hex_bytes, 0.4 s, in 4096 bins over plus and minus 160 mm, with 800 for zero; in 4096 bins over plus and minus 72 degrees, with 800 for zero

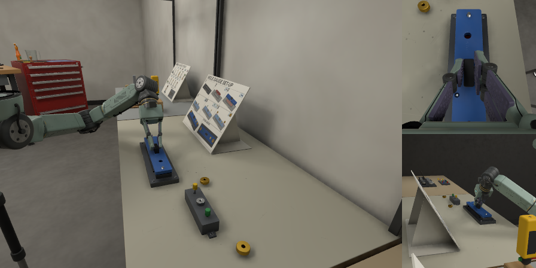R -156 332 721, 23 74 -63, -94 0 -35, 16. Camera 1206, 1 37 93, 100 -2 0

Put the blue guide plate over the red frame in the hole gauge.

7E180181F8018047FEFEF
